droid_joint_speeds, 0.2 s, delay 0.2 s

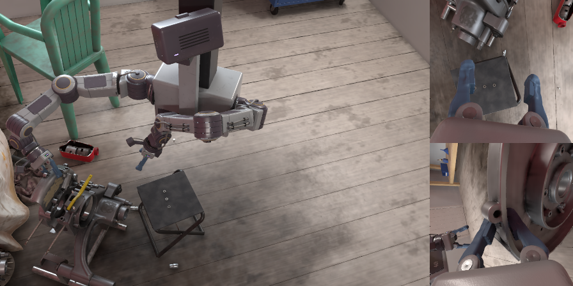R joints 94 70 74 56 69 -64 73, 400 -406 489, 27 79 -55, 31 -61 -73, 7. L joints 123 -20 72 112 40 8 -32, 218 -152 470, 18 -44 -88, -97 -25 -7, 72. Torso joints 12. Base. Camera 1021 312 1759, -60 -13 -79, -29 95 6

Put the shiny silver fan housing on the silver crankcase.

[-0.05, 0.02, 0.10, 0.06, -0.03, 0.06, 0.07, 1.00, 0.00, 0.00, 0.00, 0.00, 0.00, 0.00, -0.01, 0.00, 0.000, 0.000, 0.000, 0.00]
